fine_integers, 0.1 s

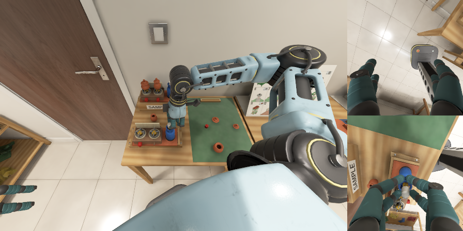R 370 -173 162, 2 8 -100, -97 24 0, 1, tips 19 -9 130, 19 9 129, -19 16 131, -19 -15 131. L 292 331 258, 0 0 -100, 0 -100 0, 112, tips 19 66 131, 19 -66 131, -19 -66 131, -19 66 131. Base. Head -28 53. Camera 118 -34 593, 53 -29 -80, -47 -88 0
37019,-17291,16199,-18988,24151,834,126,1874,-867,12969,1857,879,12891,-1857,1643,13099,-1857,-1518,13114,29169,33050,25836,31413,5,-34,11170,1857,6610,13104,1857,-6608,13104,-1857,-6608,13104,-1857,6613,13102,0,0,0,-4909,9186

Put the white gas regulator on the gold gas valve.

37000,-17357,15827,-19115,24102,955,0,1874,-261,12769,1857,72,12541,-1857,243,12549,-1857,-117,12564,29153,33042,25843,31420,7,-12,11170,1857,6610,13104,1857,-6608,13104,-1857,-6608,13104,-1857,6614,13101,-6,1,0,-4906,9181
